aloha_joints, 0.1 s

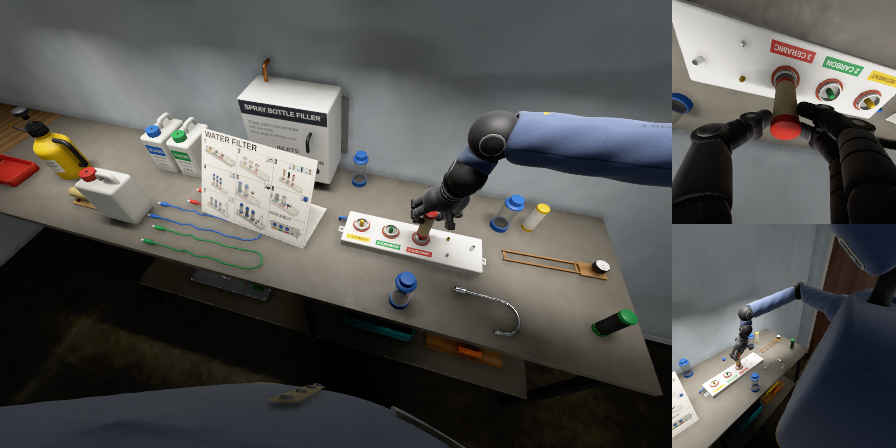R joints 87 36 -102 116 -70 -27 65, 725 -101 157, 33 8 -94, -20 98 1, 29, tips 0 -26 176, 15 25 178, -15 25 178. Torso joints 801. Base. Camera 129 15 829, 58 17 -80, 28 -96 0
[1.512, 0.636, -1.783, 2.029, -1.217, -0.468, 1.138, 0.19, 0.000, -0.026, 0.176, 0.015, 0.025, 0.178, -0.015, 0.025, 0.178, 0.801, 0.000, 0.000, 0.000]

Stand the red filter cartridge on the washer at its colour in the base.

[1.494, 0.637, -1.786, 2.019, -1.202, -0.484, 1.122, 0.09, 0.000, -0.020, 0.174, 0.015, 0.020, 0.176, -0.015, 0.021, 0.176, 0.801, 0.000, 0.000, 0.000]
